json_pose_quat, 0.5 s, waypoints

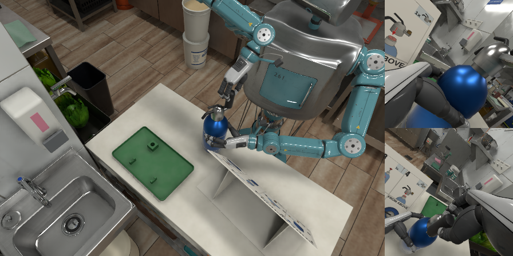R 389 -165 325, 9 -2 -100, 89 -44 9, 24, tips 15 28 124, 24 67 125, 7 67 125. L 428 -185 137, -33 -94 -12, -94 33 1, 94, tips 15 9 124, 21 -100 125, 4 -99 127. Camera 1001 -14 1030, -50 -24 -83, -46 89 2
{"right": {"position": [0.389, -0.165, 0.325], "rotation": [0.032, 0.849, 0.527, 0.032], "gripper": 0.024, "thumb": [0.015, 0.028, 0.124], "index": [0.024, 0.067, 0.125], "middle": [0.007, 0.067, 0.125]}, "left": {"position": [0.428, -0.185, 0.137], "rotation": [0.543, 0.437, -0.608, 0.380], "gripper": 0.094, "thumb": [0.015, 0.009, 0.124], "index": [0.021, -0.100, 0.125], "middle": [0.004, -0.099, 0.127]}}

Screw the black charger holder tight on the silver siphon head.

{"right": {"position": [0.391, -0.164, 0.325], "rotation": [0.046, 0.998, 0.052, 0.010], "gripper": 0.009, "thumb": [0.016, 0.037, 0.122], "index": [0.024, 0.062, 0.124], "middle": [0.007, 0.062, 0.123]}, "left": {"rotation": [0.539, 0.438, -0.611, 0.381], "gripper": 0.079, "thumb": [0.013, -0.029, 0.127], "index": [0.021, -0.079, 0.128], "middle": [0.005, -0.081, 0.127]}}
